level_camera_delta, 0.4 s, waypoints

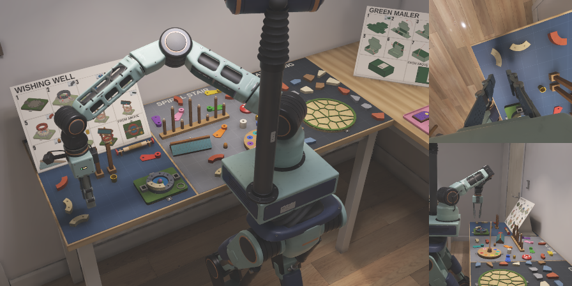R -377 1067 1090, 1 100 0, -46 0 89, 33. Base. Camera 1957, 0 62 78, 100 0 0

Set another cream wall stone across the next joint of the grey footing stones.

R466522481499484502500 B500500500
